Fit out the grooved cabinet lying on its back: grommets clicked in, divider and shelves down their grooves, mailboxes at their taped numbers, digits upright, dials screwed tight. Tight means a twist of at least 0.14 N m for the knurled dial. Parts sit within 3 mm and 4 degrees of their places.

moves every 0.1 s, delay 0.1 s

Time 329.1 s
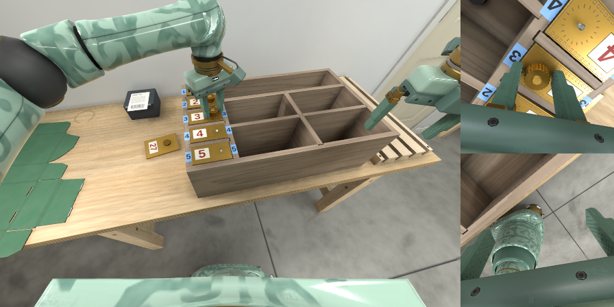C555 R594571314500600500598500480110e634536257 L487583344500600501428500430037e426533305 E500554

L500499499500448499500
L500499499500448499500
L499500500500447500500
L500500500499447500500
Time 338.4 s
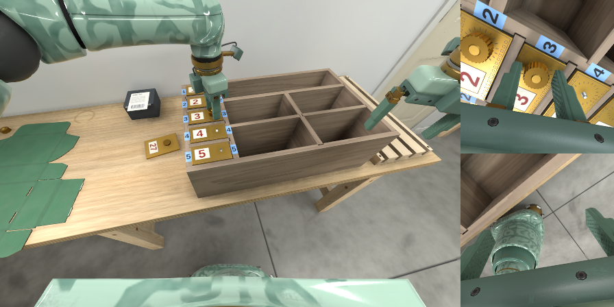C555 R594571314500600500598500480110e634536257 L486583344500600501562501422037e428518303 E500554

L500499500499447500500
L500499500500446499500
L500499499500446499500
L499499499500446500500
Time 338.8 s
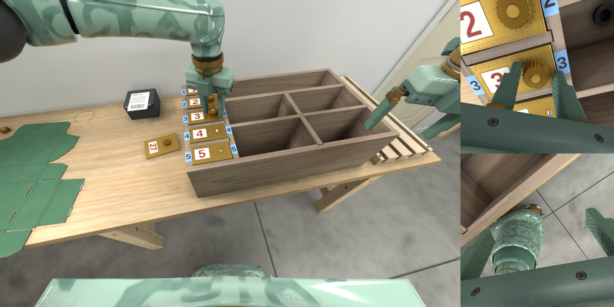C555 R594571314500600500598500480110e634536257 L487583344500600501600500491037e431512301 E500554

L500499500500447500500e503494498
L500499500500446499500e500501501
L499500500500445499500e500501501
L500500499500446499500
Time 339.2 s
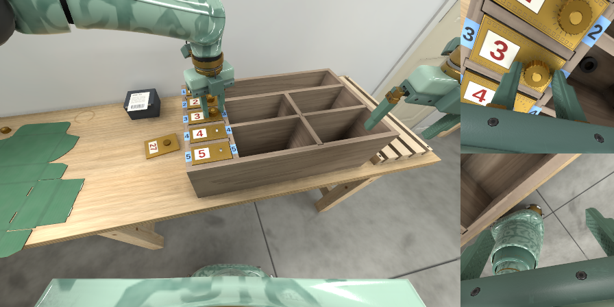C555 R594571314500600500598500480110e634536257 L486583344500600501582500557037e432510301 E500554

L501499499500446500500
L500499499500446500500
L500499500500449499500
L499499500500468499500
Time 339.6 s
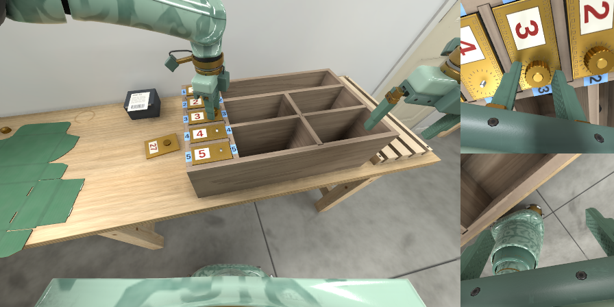C555 R594571314500600500598500480110e634536257 L486583344499600501515499599037e435506299 E500554

L500499499500489500500
L500500499
hold
L500500500500501500493
